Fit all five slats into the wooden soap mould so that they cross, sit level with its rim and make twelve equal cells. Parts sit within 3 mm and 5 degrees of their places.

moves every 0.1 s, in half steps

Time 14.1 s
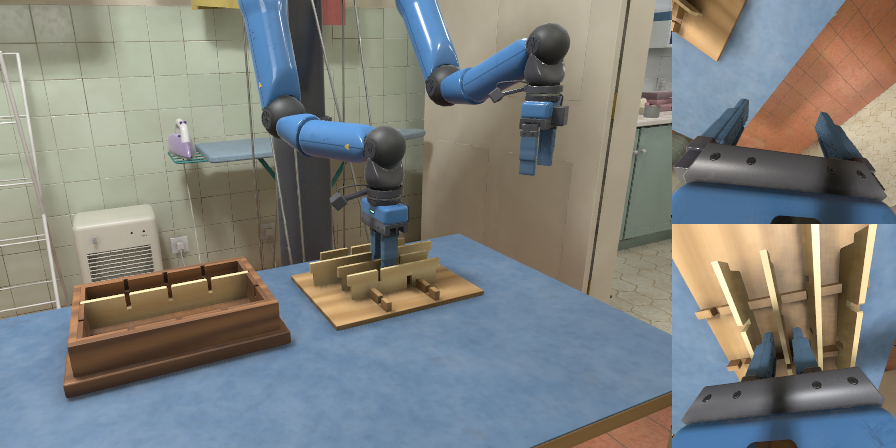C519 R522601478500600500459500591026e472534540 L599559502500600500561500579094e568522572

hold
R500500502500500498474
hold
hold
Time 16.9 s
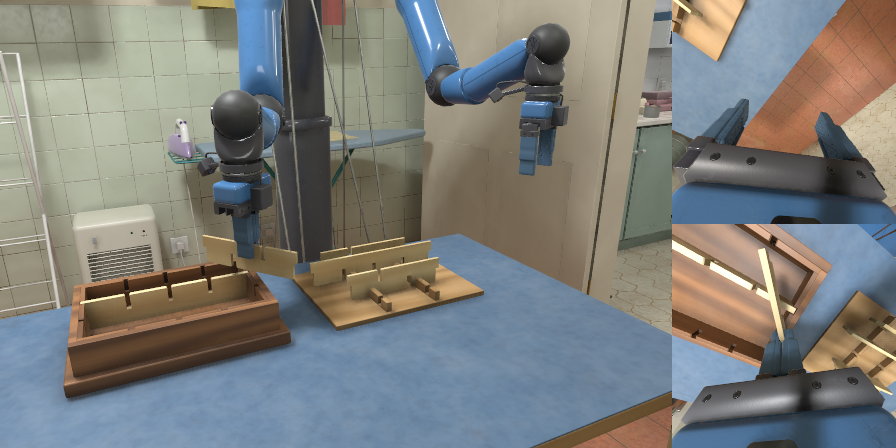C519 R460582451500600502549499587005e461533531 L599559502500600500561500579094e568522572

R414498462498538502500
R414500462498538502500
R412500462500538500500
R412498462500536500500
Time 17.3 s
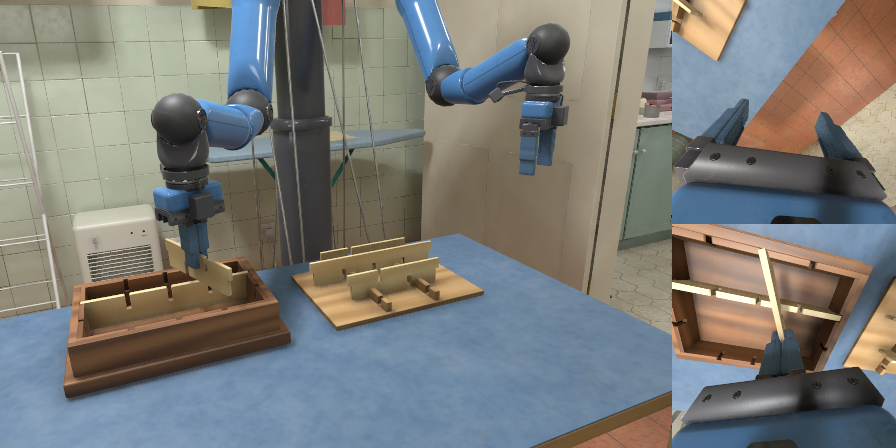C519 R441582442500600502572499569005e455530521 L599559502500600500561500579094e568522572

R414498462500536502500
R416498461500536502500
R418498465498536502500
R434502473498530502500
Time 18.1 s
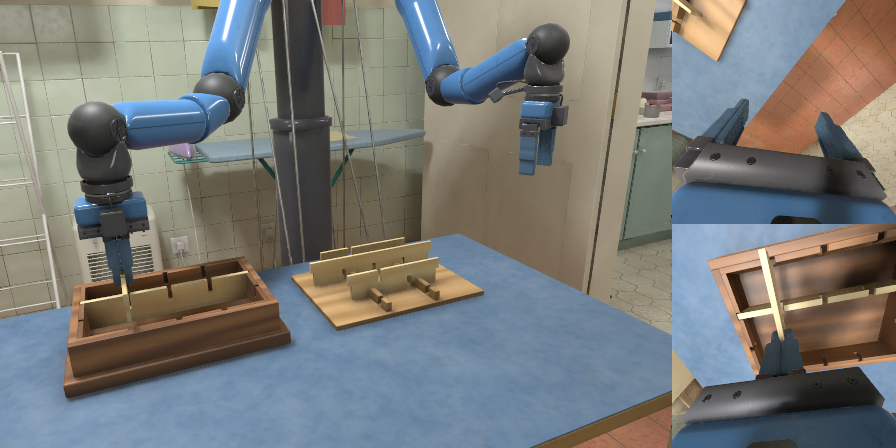C519 R417583432499600502591500541005e444521506 L599559502500600500561500579094e568522572

hold
hold
hold
R500502502
R500506502500502500500
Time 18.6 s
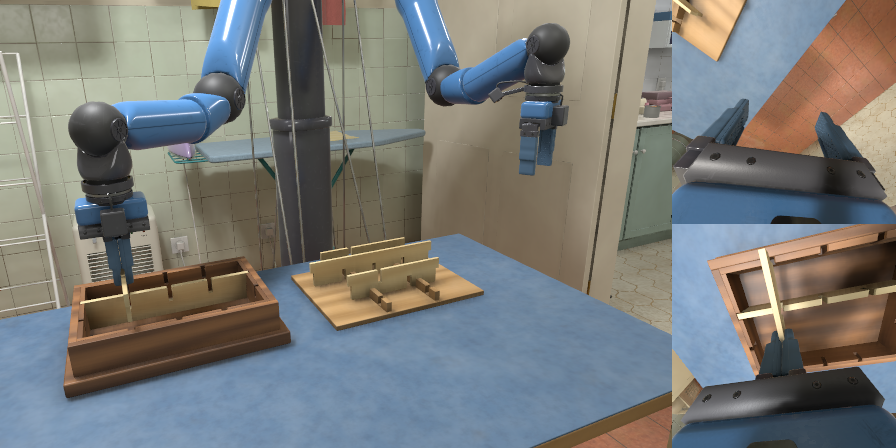C519 R417584432499600502591500541005e444521506 L599559502500600500561500579094e568522572

R500514502
R500518502
R500520500
R500520500
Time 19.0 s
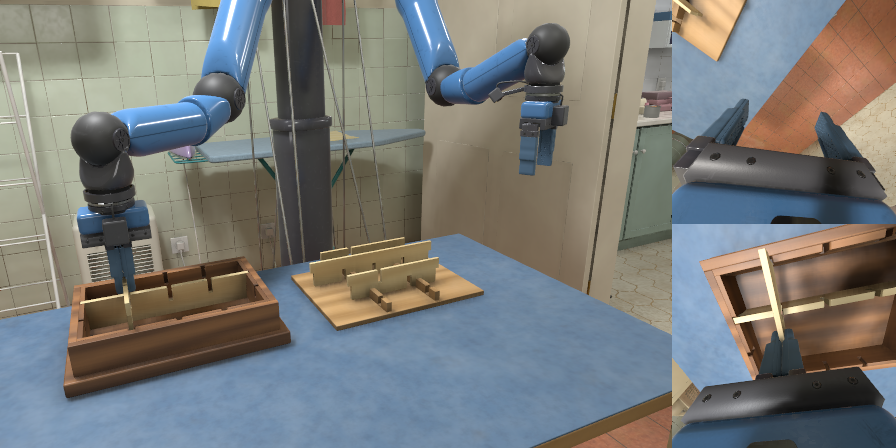C519 R418587432499600502592500540005e444521506 L599559502500600500561500579094e568522572

R500518500
R500514500
R502510498
R502506498
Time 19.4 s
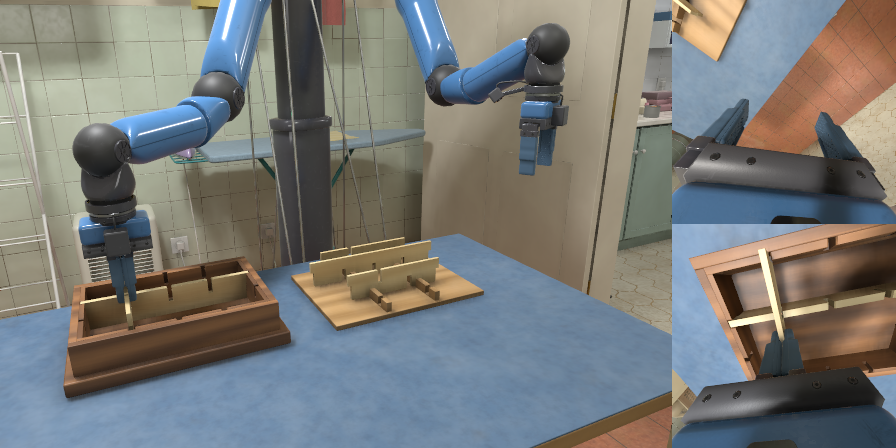C519 R418591432499600502592500540005e444520506 L599559502500600500561500579094e568522572

R502506498
R500508500
R500514500498500498500
R500518502
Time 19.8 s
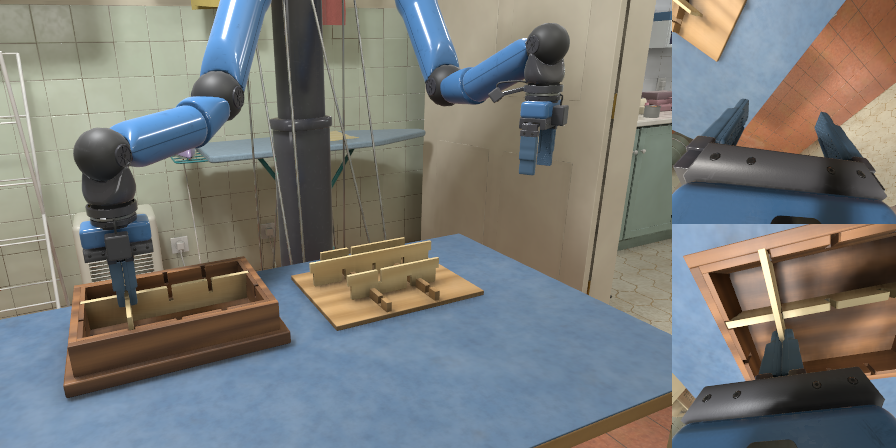C519 R418593432500600501591500540005e444520506 L599559502500600500561500579094e568522572

R500522502498500498500
R500520500496500499500
R500516500
R500508500
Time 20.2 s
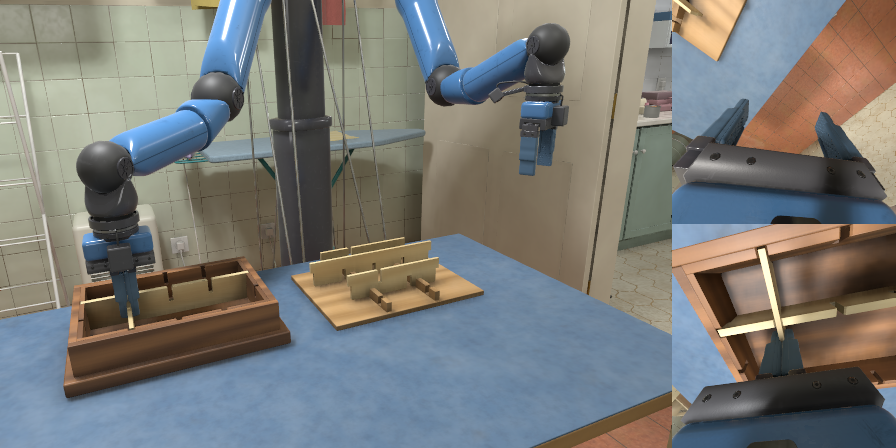C519 R418598432500600500591500540005e443521506 L599559502500600500561500579094e568522572

R500502500
hold
hold
R500500500500500500521
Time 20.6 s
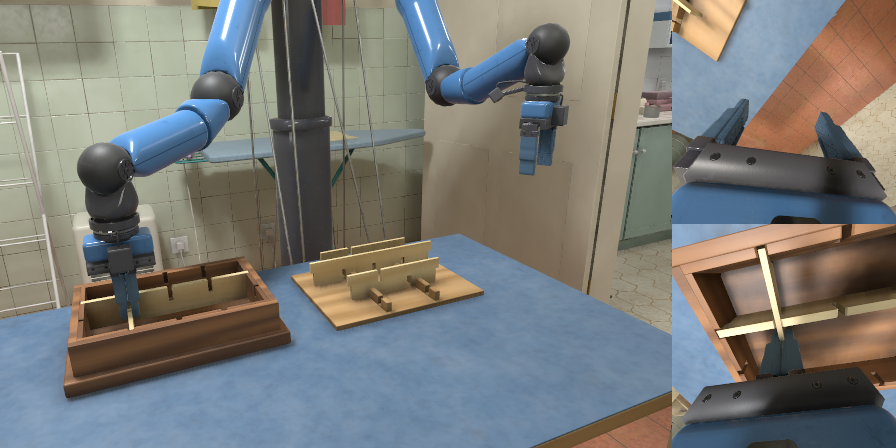C519 R418598432500600500591500541005e443520506 L599559502500600500561500579094e568522572

hold
hold
hold
hold
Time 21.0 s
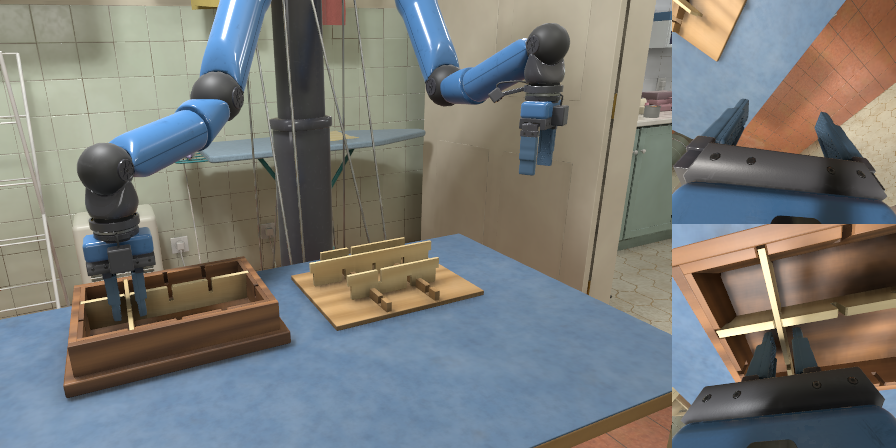C519 R418598432500600500591500541026e443520506 L599559502500600500561500579094e568522572

hold
hold
R500490502
R500476502
R503458504500502500500
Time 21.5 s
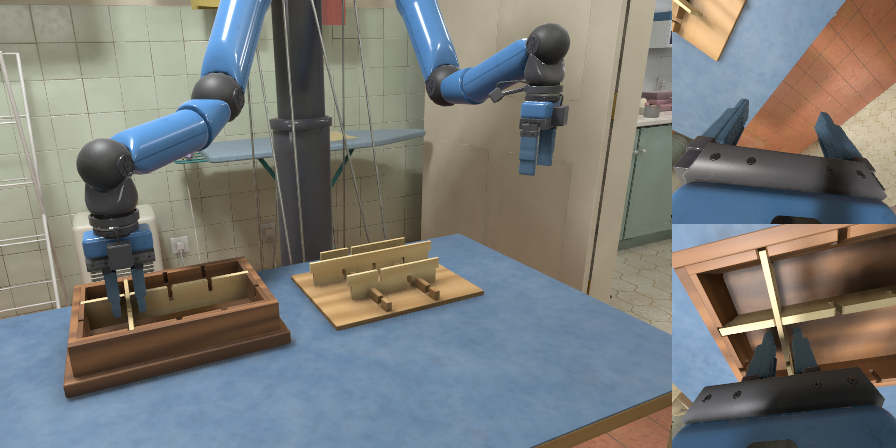C519 R418595432500600500591500540026e444521507 L599559502500600500561500579094e568522572

R509446507500504500500
R527460518500512500500
R545480532500522498500
R562494542502530498500
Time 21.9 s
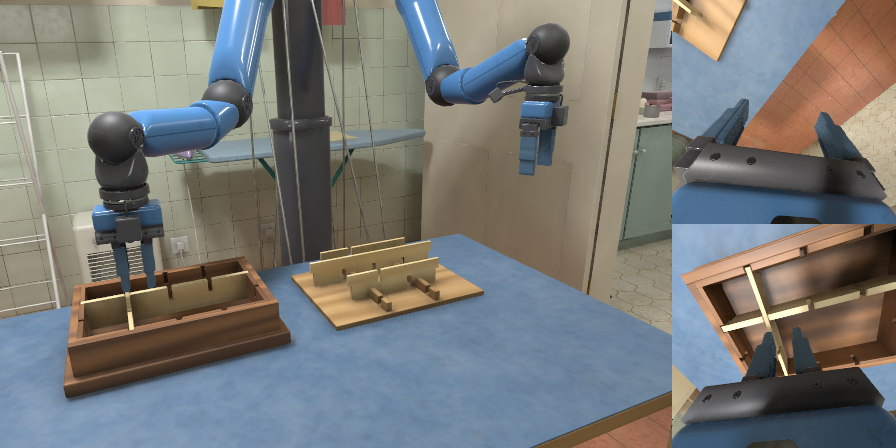C519 R423587436500600499595500532026e447525513 L599559502500600500561500579094e568522572

R573500548502534500500
R576502552500534500500
R576500554500536500500
R578500554502536500500
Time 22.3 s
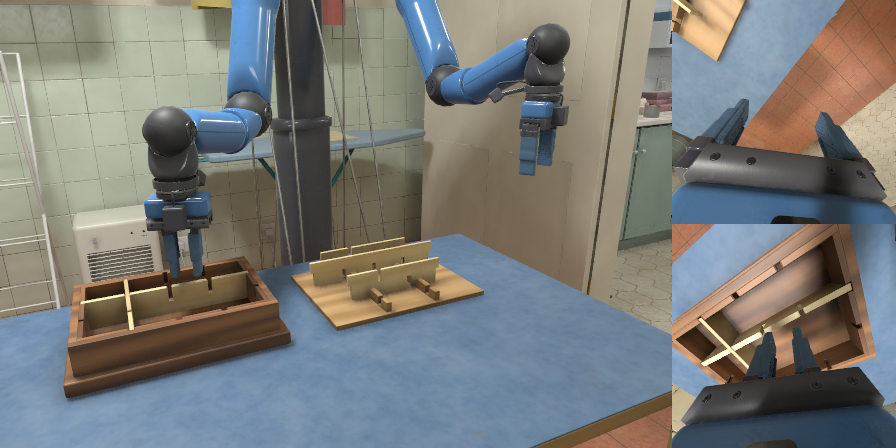C519 R440587447500600499600500505026e455532526 L599559502500600500561500579094e568522572

R576500552502536498500
R576500552500536498500
R576500552500536498500
R576502552502536500500
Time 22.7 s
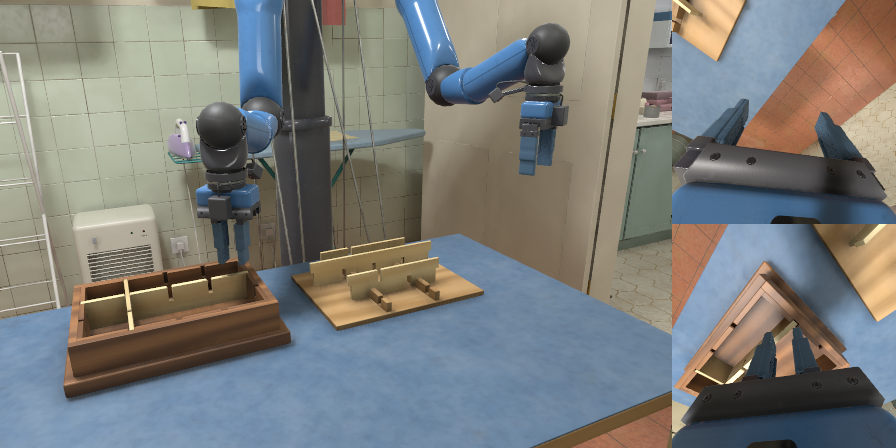C519 R457587459500600499597500477026e460535539 L599559502500600500561500579094e568522572

R576500552502536500500
R578500552500536498500
R576500552500536498500
R576500552502536498500
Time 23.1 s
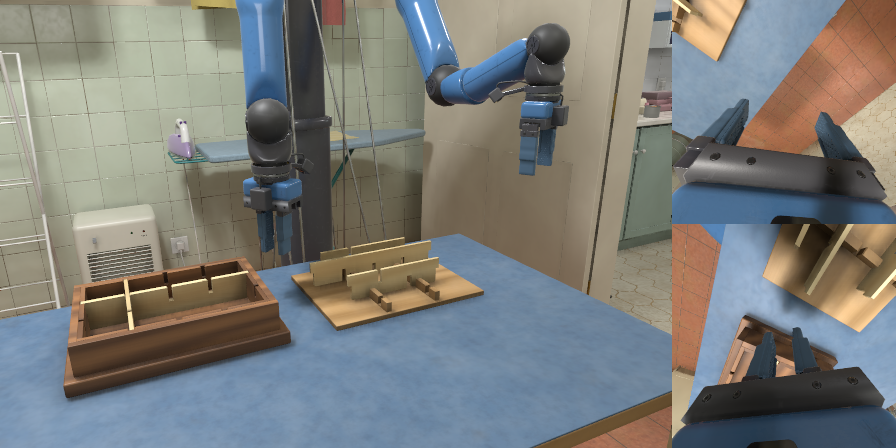C519 R474587471500600499587500451026e461536550 L599559502500600500561500579094e568522572

R576500552502536498500
R576500552500536500500
R578500552500536500500
R578500550502536498500
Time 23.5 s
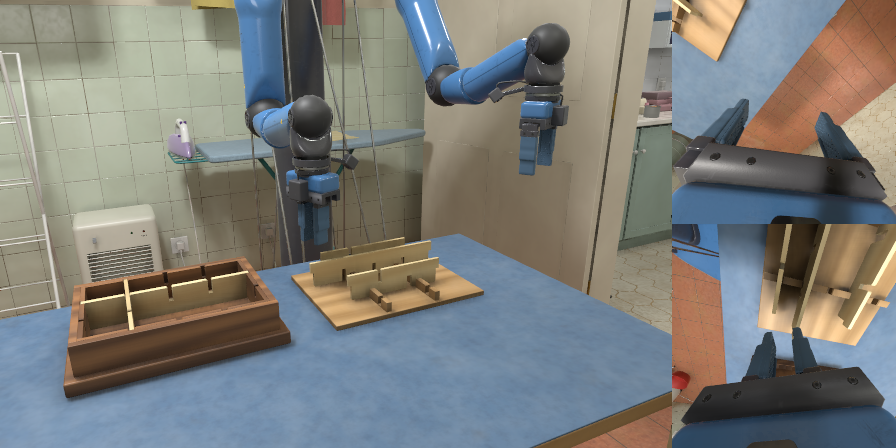C519 R491587483499600499570500429026e459536556 L599559502500600500561500579094e568522572

R576502550502536498500
R576502550500534498500
R573502548500532498500
R558506538502526498500
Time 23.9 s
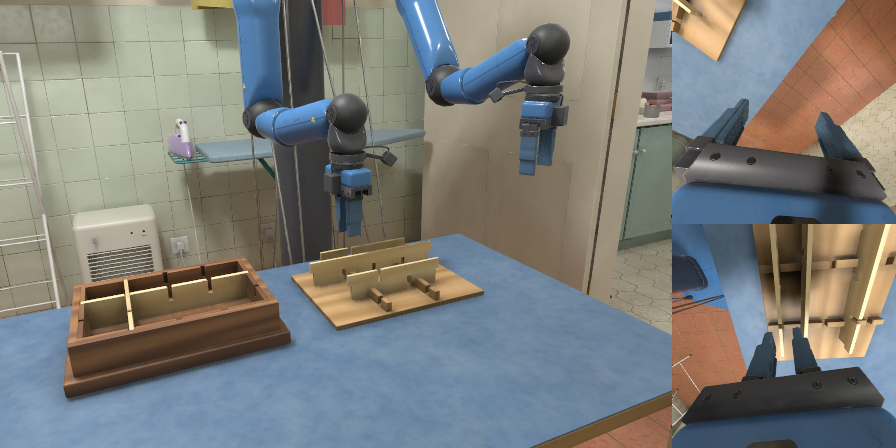C519 R507587494499600499549500413026e458536557 L599559502500600500561500579094e568522572

R540510525502520498500
R522510511
R506506503
R502502500500500500500
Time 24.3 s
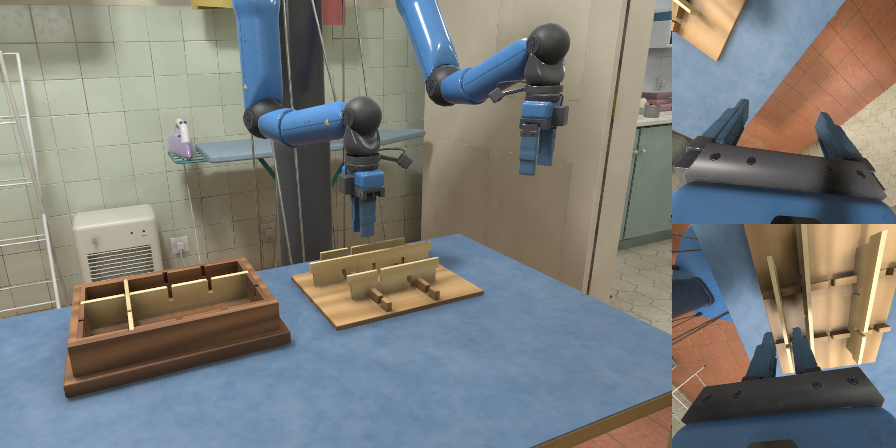C519 R513589498500600500541500409026e458536556 L599559502500600500561500579094e568522572

hold
hold
hold
R500510502
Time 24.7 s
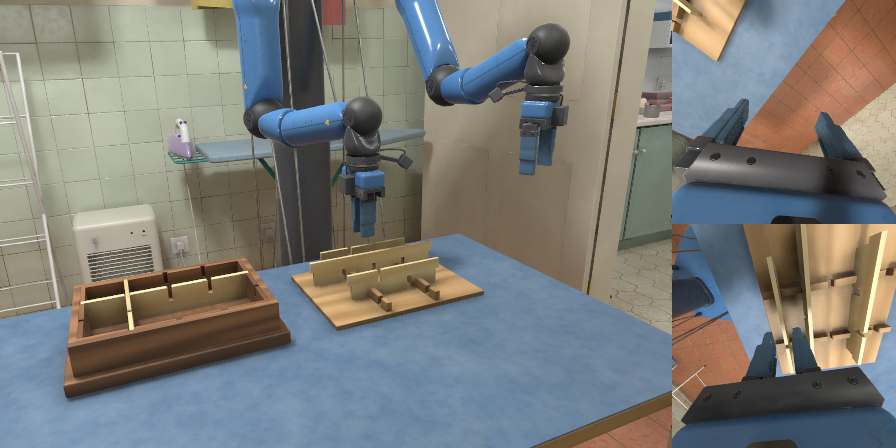C519 R513589498500600500541500409026e459536556 L599559502500600500561500579094e568522572

R500522502
R500532502
R500536500
R500534500
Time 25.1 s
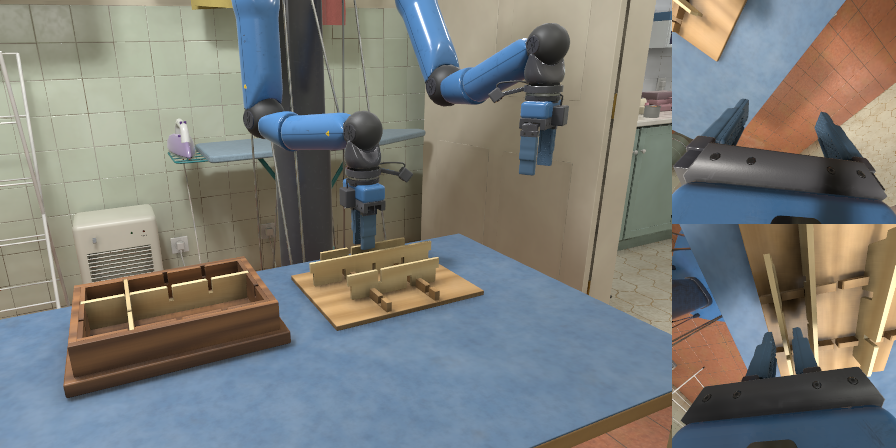C519 R513597498500600500541500409026e458536556 L599559502500600500561500579094e568522572

R500530500
R500520500
R500510500
hold
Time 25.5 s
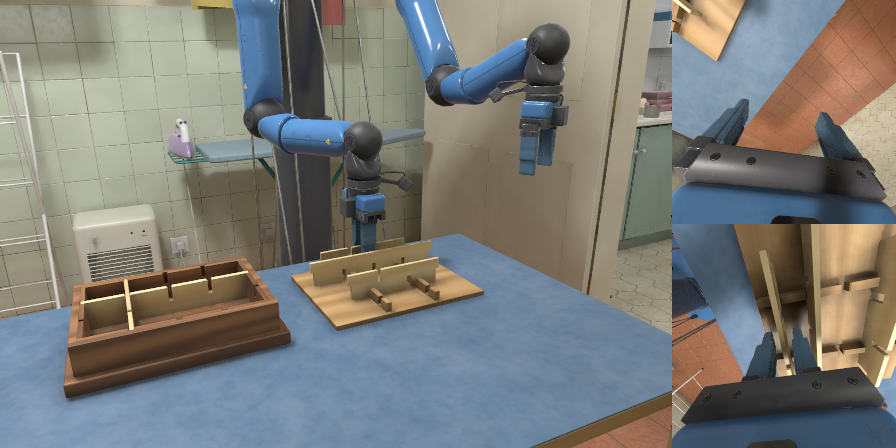C519 R513601498500600500541500409026e459536556 L599559502500600500561500579094e568522572

hold
R498500500500500500474
hold
R500500502
hold
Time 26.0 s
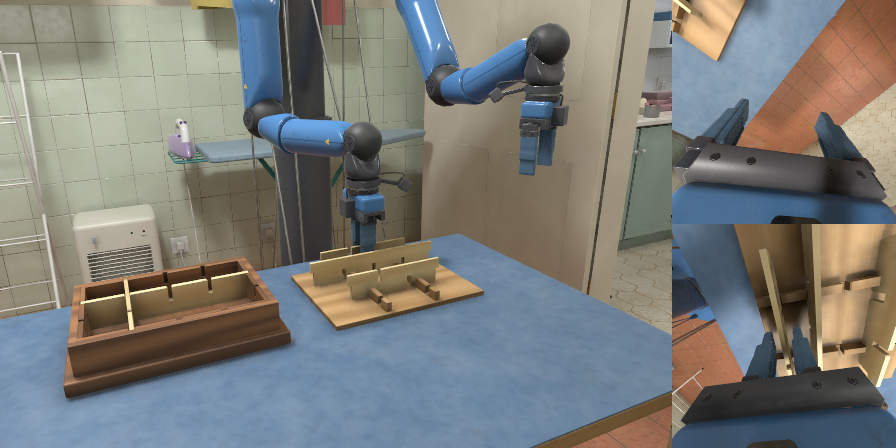C519 R513601498500600500541500409026e459536556 L599559502500600500561500579094e568522572

hold
hold
hold
hold
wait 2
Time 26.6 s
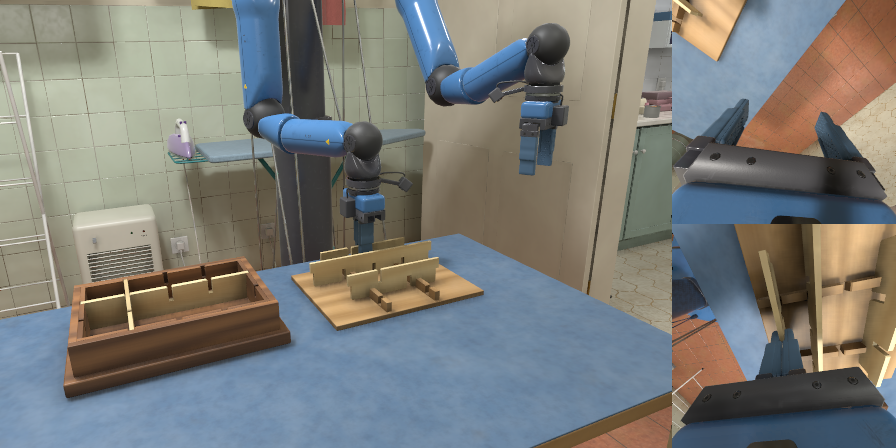C519 R513601498500600500541500409005e459536556 L599559502500600500561500579094e568522572

R500488500
R500472500
R500448500
R498428498
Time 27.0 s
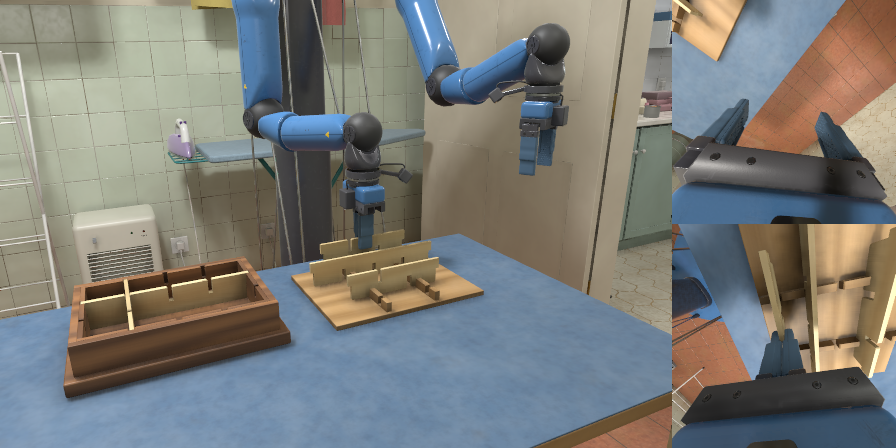C519 R513594498500600500541500409005e458536556 L599559502500600500561500579094e568522572

R489428493500496500500
R480442487500488500500
R462466473500478500500
R446488459500470502500
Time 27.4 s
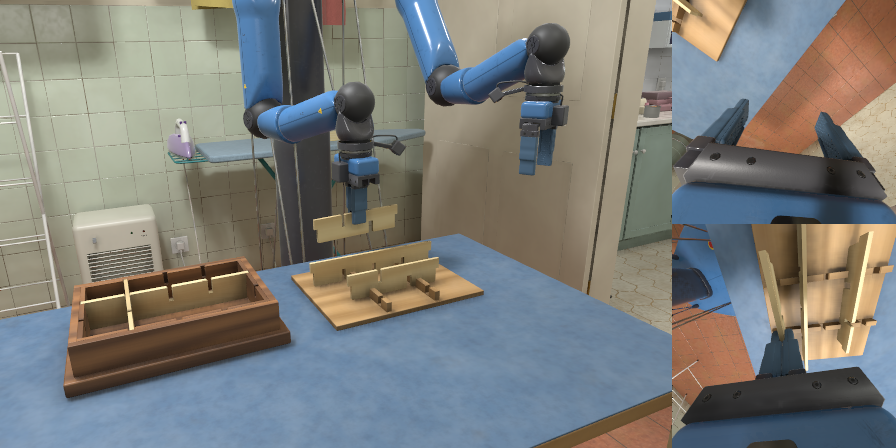C519 R508582494501600500549499413005e459536556 L599559502500600500561500579094e568522572

R435498455500466502500
R433500451500464502500
R433500451500462502500
R431500451500462500500
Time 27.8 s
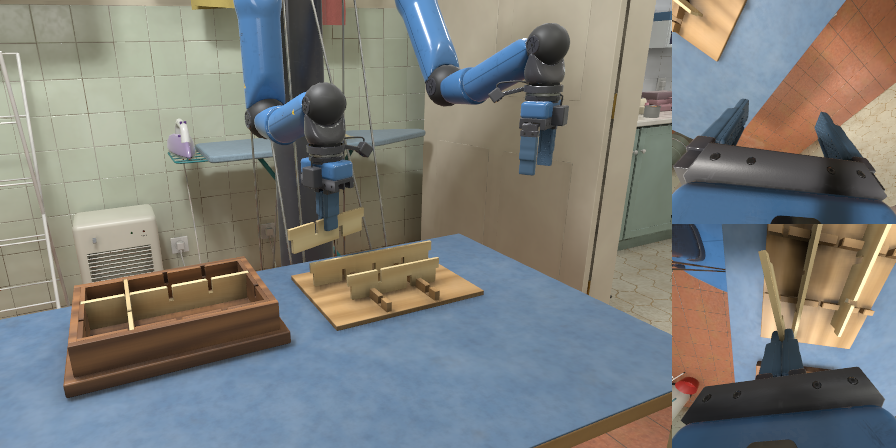C519 R494582484500600501571501430005e460536555 L599559502500600500561500579094e568522572

R431500451500462500500
R433500451500462502500
R433500451500462502500
R432500449498462502500
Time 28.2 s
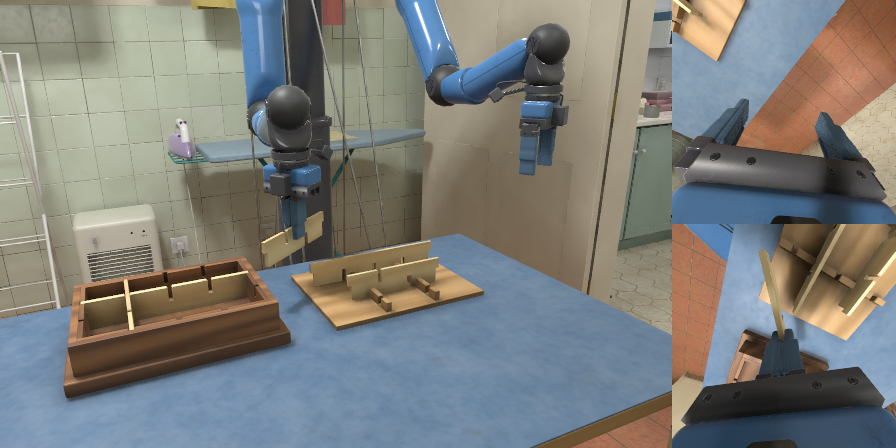C519 R479582473500600502589501454005e461536549 L599559502500600500561500579094e568522572

R432500449498462502500
R433498451500462500500
R431498451500462500500
R431500451500462502500
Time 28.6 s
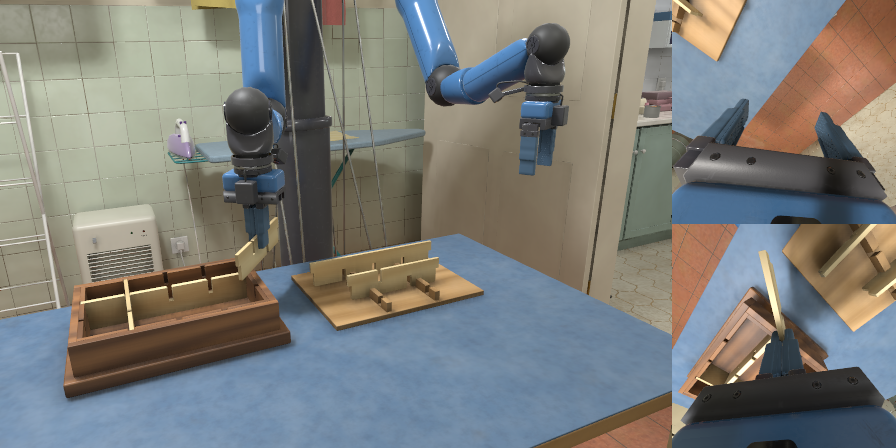C519 R464582462500600502598500481005e461535540 L599559502500600500561500579094e568522572

R433500451500462502500
R433498451500462500500
R433498451500462500500
R433498453500462500500
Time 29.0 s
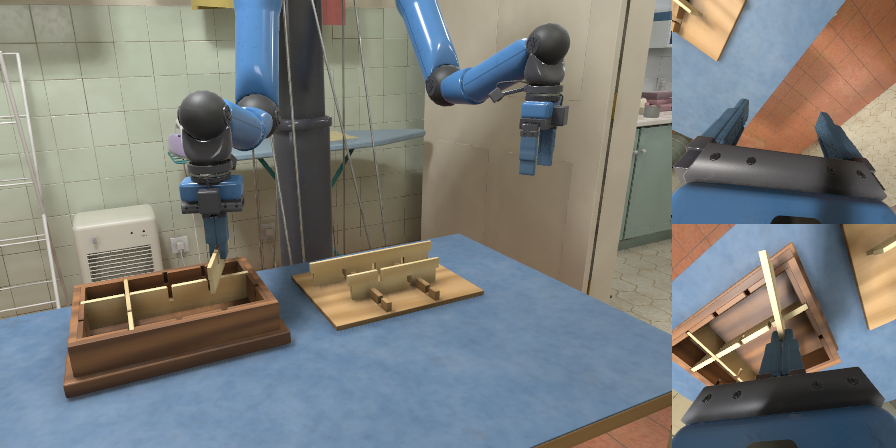C519 R448582451500600502599500511005e457532528 L599559502500600500561500579094e568522572

R433498453500462500500
R437500454500464500500
R448502463500472502500
R464504475500480502500
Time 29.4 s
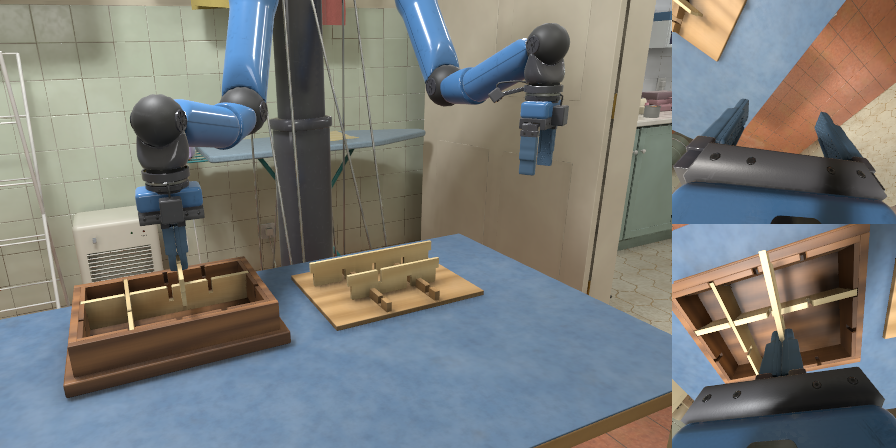C519 R435582441499600503593500536005e452528517 L599559502500600500561500579094e568522572

R480506487
R493504495498496500500
hold
hold
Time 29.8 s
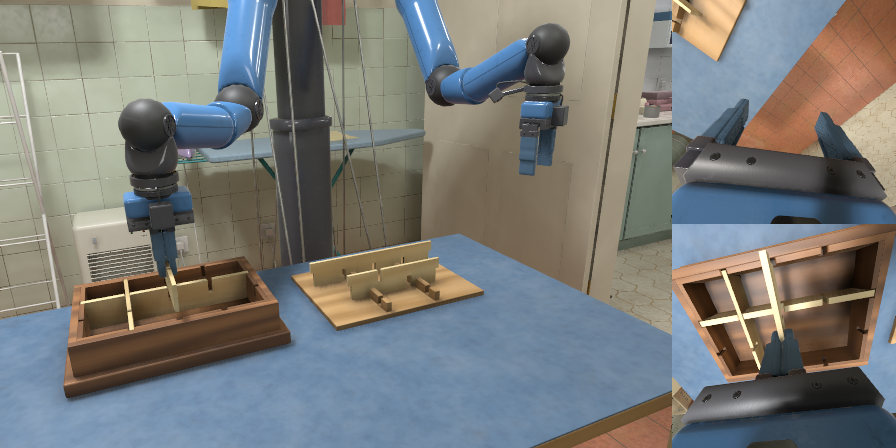C519 R432583439499600502591500541005e451527515 L599559502500600500561500579094e568522572

hold
hold
R500502502
R503506504
R503514504
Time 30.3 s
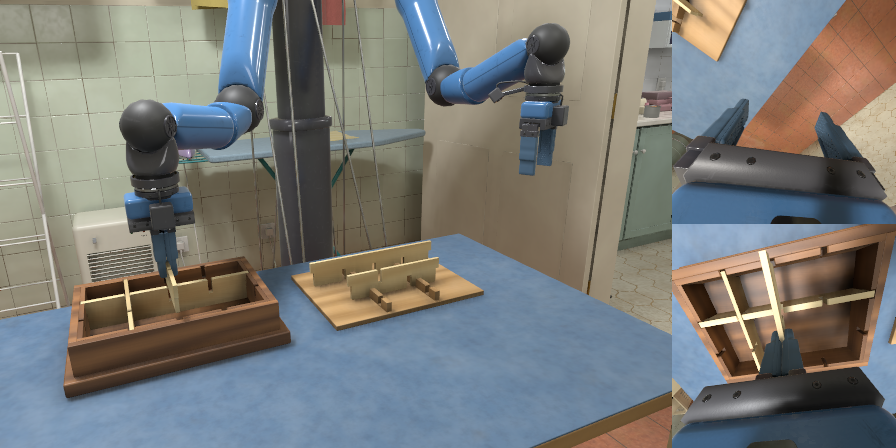C519 R432584439499600502591500541005e451527516 L599559502500600500561500579094e568522572

R500520502
R500522500
R500520500500502500500
R500518500
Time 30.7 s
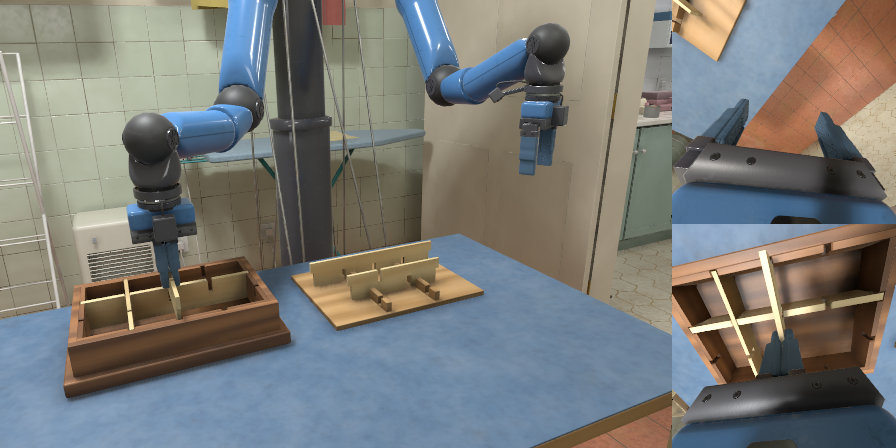C519 R433589439499600502591500541005e451527516 L599559502500600500561500579094e568522572

R500514500
R502508498
R502506498
R502506498
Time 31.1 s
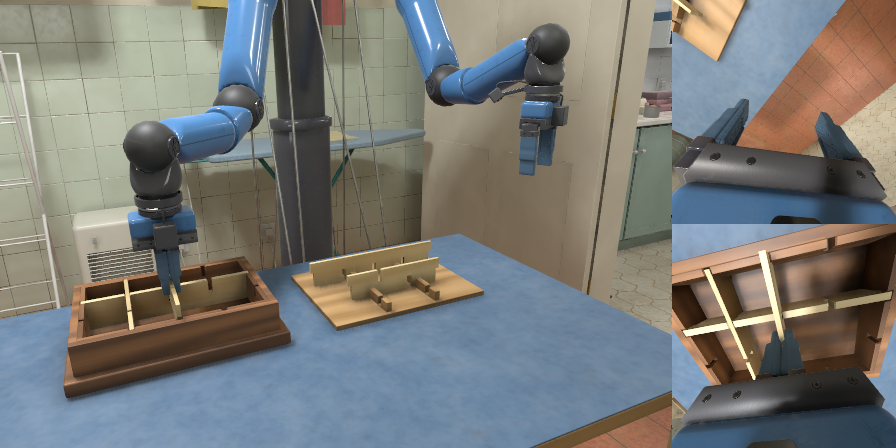C519 R433591439499600502592500540005e451527515 L599559502500600500561500579094e568522572

R500508500
R498512500
R498518502498500498500
R500522500498500498500
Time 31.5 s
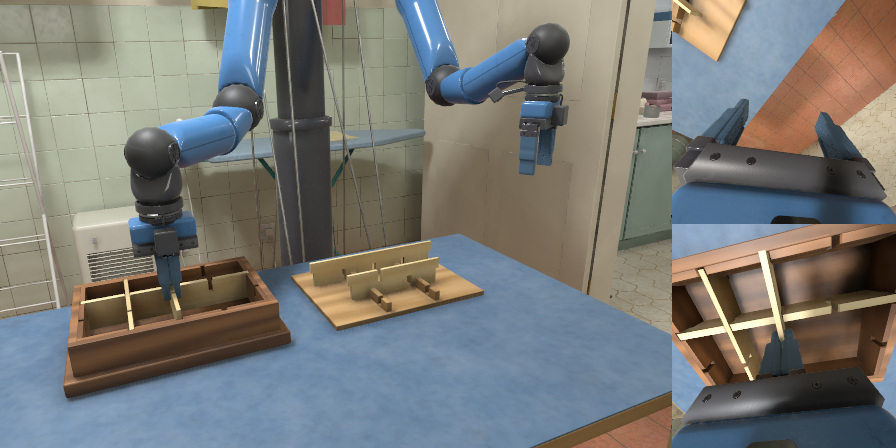C519 R433594439499600502592500540005e451527515 L599559502500600500561500579094e568522572

R500520500
R500514502498500500500
R500508502
hold
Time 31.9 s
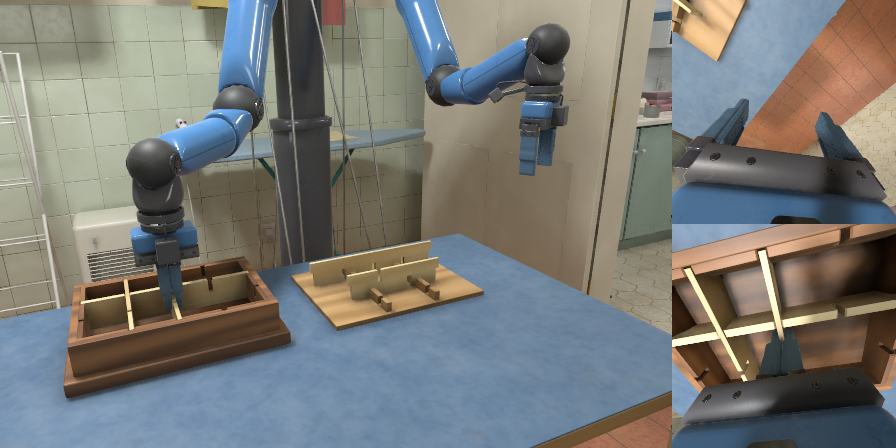C519 R433598439500600500591500540005e451527516 L599559502500600500561500579094e568522572

hold
R500500500
hold
R500500500500500500521
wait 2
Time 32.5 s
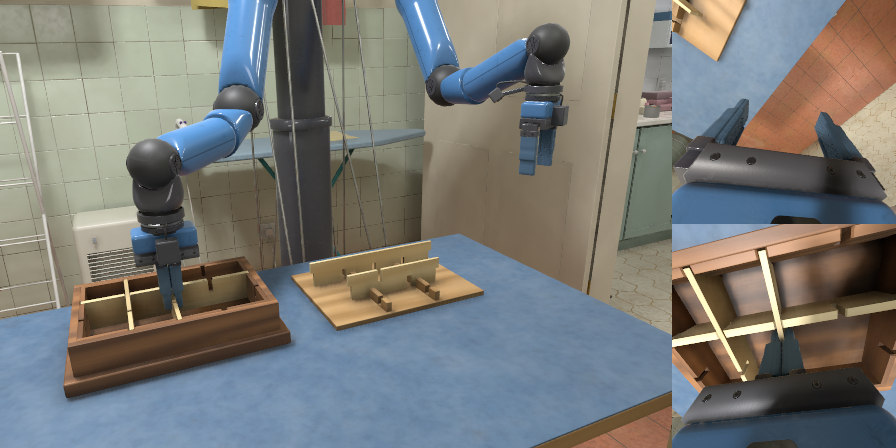C519 R433598439500600500591500541013e451527516 L599559502500600500561500579094e568522572

hold
hold
hold
hold
R500490500
